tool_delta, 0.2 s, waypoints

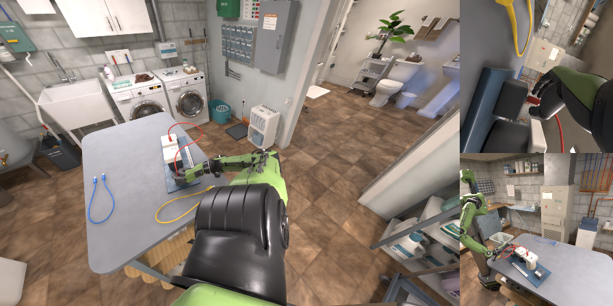R -259 608 484, -90 21 38, -41 -14 -90, 28, tips 14 25 124, 23 68 126, 6 69 126, -10 40 62. Base. Head -77 44. Camera 691, 0 69 72, 100 0 0

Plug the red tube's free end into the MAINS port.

R499501500500500500501t501500500i500500500m500500500r500500504 B500500500
